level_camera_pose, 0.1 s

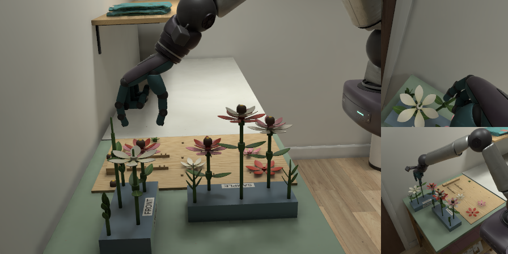R -108 270 816, -2 100 -8, -100 -1 1, 36, tips 15 11 124, 15 82 125, 7 43 74, -10 40 66, -22 39 59. Base. Camera 532, -1 33 94, 100 4 0
R473567454498600492400499501036t500500500i500500500m500500500r500500500l500500500 B500500500

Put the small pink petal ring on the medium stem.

R484563470499600491400499506036
